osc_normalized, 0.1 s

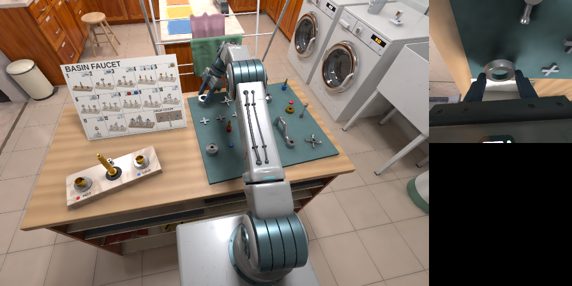R 725 49 55, -12 50 -86, -97 -24 0, 51. Base. Camera -4 136 682, 58 -11 -80, -19 -98 0

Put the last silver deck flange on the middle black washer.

[-0.006, 0.000, 0.147, -0.003, 0.002, 0.005, 0.24, 0.000, 0.000, 0.000]
